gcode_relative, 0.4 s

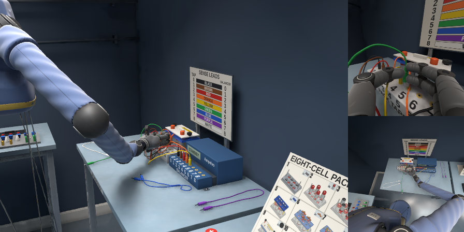R 772 -152 107, 78 62 -6, 62 -78 0, 1, tips 0 -14 159, 15 9 160, -15 11 161. Base. Camera 89 -1854 690, 39 89 -25, 91 -41 -2

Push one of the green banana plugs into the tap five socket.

G91 G1 X6.7 Y-8.3 Z-6.4 A0.0 B0.0 C0.0 S0.0
